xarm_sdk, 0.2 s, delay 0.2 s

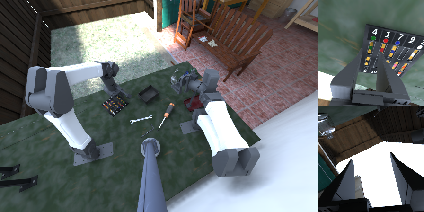R 288 -235 986, 84 50 -22, -47 86 20, 75. L 350 119 878, 7 5 -100, -56 83 0, 34. Camera -96 -18 1478, 48 -13 -87, -27 -96 0
right.set_servo_cartesian([288.0, -234.9, 986.3, 137.9, 73.0, 167.4])
right.set_gripper_position(850)
left.set_servo_cartesian([349.9, 118.6, 877.6, -180.0, 4.7, -145.9])
left.set_gripper_position(382)

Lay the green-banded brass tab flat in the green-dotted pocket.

right.set_servo_cartesian([287.8, -234.8, 986.1, 137.8, 72.9, 167.5])
left.set_servo_cartesian([342.5, 137.9, 926.0, -179.4, 11.3, -150.3])
left.set_gripper_position(844)
